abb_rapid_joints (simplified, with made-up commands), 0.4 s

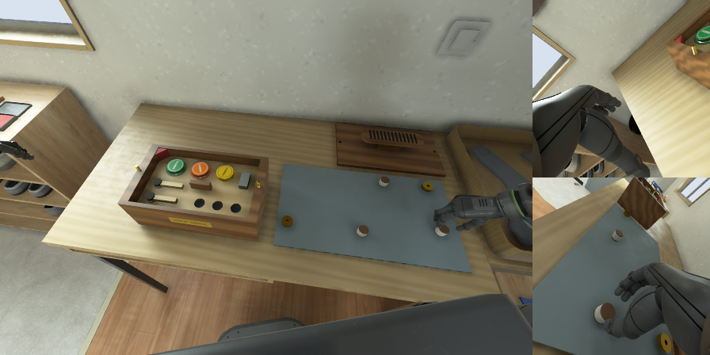R joints 94 98 -130 83 140 -55 -106, 306 -517 926, 0 0 -100, 46 89 0, 34, tips 12 16 105, 20 63 105, 5 63 105, -9 34 55, -18 32 50. L joints 125 86 -132 92 100 -46 -13, 500 479 1091, 0 0 -100, -97 26 0, 81, tips 13 10 103, 18 -89 104, 3 -90 105, -11 -90 102, -24 -88 86. Torso joints 835. Base. Head -9 54. Camera 124 -11 1495, 58 -9 -81, -15 -99 0
T_ROB_R: MoveAbsJ [93.8,97.6,-130.4,83.1,140.5,-55.0,-106.3], v10, fine, tool0;
T_ROB_R: g_MoveTo 34.4;
T_ROB_R: Set_thumb [12.3,15.8,104.7];
T_ROB_R: Set_index [19.6,62.8,105.2];
T_ROB_R: Set_middle [5.4,62.7,105.1];
T_ROB_R: Set_ring [-8.5,34.2,55.0];
T_ROB_R: Set_little [-18.2,32.3,50.2];
T_ROB_L: MoveAbsJ [124.8,85.9,-131.8,92.4,99.9,-46.4,-13.0], v10, fine, tool0;
T_ROB_L: g_MoveTo 80.6;
T_ROB_L: Set_thumb [12.6,10.4,103.3];
T_ROB_L: Set_index [17.7,-89.0,104.3];
T_ROB_L: Set_middle [3.4,-89.5,105.2];
T_ROB_L: Set_ring [-10.5,-90.1,102.1];
T_ROB_L: Set_little [-23.7,-87.9,85.7];
Set_torso [834.5];
Set_base [0.0,0.0,0.0];
Set_head [-8.6,54.3];

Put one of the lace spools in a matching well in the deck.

T_ROB_R: MoveAbsJ [92.2,93.4,-135.9,79.9,148.6,-51.5,-113.1], v60, fine, tool0;
T_ROB_R: g_MoveTo 25.7;
T_ROB_R: Set_thumb [13.3,24.2,103.7];
T_ROB_R: Set_index [19.6,59.6,105.2];
T_ROB_R: Set_middle [5.4,59.4,105.1];
T_ROB_R: Set_ring [-8.5,34.2,54.0];
T_ROB_R: Set_little [-17.2,33.3,49.2];
Set_base [-0.1,0.1,0.0];
Set_head [-8.5,54.3];
